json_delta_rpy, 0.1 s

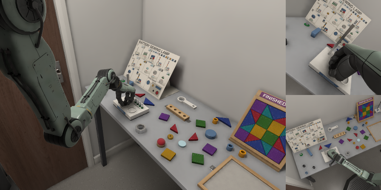R 574 163 51, 2 5 -100, 99 -12 2, 15, tips 18 38 148, 33 72 150, 7 73 150, -13 52 67. Base. Camera -83 -489 704, 66 52 -54, 63 -78 2

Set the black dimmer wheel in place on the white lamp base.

{"arm": {"position": {"x": -0.3, "y": 0.1, "z": -0.4}}}
